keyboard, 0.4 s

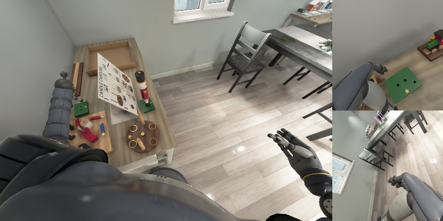R 422 396 160, -40 18 90, 87 39 31, 96, tips 15 -12 123, 21 106 124, 4 106 125, -13 107 122, -28 104 102. L -601 586 445, 4 96 29, 94 -14 32, 96, tips 15 12 123, 23 -106 124, 6 -106 125, -10 -40 66, -22 -39 60. Base. Head 17 56. Camera 696, 0 83 56, 100 0 0

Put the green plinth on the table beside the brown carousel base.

L> a24 f49 w17 k7 q6 j5
